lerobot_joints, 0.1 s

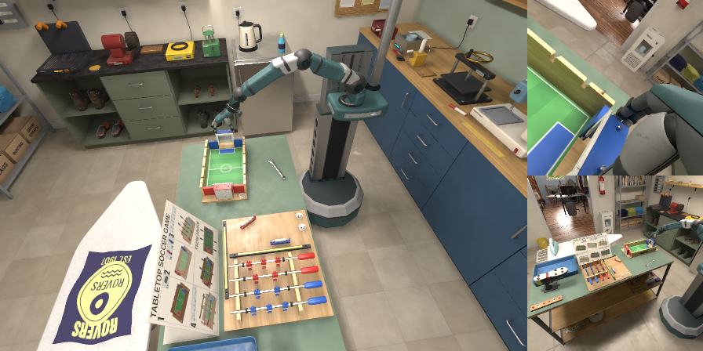R joints 86 55 65 22 7, 125 -738 115, 7 -1 -100, -3 -100 0, 82, tips 15 -5 125, 20 92 127, 4 92 126. Torso joints 680. Base. Camera 1353 -595 1053, -68 4 -74, 10 99 -4
{"j1.pos": 86.4, "j2.pos": 54.8, "j3.pos": 65.5, "j4.pos": 22.3, "j5.pos": 6.5, "grip.pos": 85, "thumb_x.pos": 15.2, "thumb_y.pos": -4.5, "thumb_z.pos": 125.1, "index_x.pos": 20.5, "index_y.pos": 92.5, "index_z.pos": 126.8, "middle_x.pos": 4.1, "middle_y.pos": 92.3, "middle_z.pos": 125.9, "t1.pos": 679.6, "forward.pos": 0.0, "left.pos": 0.0, "turn_left.pos": 0.0}

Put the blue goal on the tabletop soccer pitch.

{"j1.pos": 86.5, "j2.pos": 55.4, "j3.pos": 65.5, "j4.pos": 21.7, "j5.pos": 6.5, "grip.pos": 70, "thumb_x.pos": 15.8, "thumb_y.pos": 9.7, "thumb_z.pos": 127.1, "index_x.pos": 20.1, "index_y.pos": 85.4, "index_z.pos": 126.8, "middle_x.pos": 4.4, "middle_y.pos": 84.0, "middle_z.pos": 125.5, "t1.pos": 679.6, "forward.pos": 0.1, "left.pos": 0.0, "turn_left.pos": 0.0}
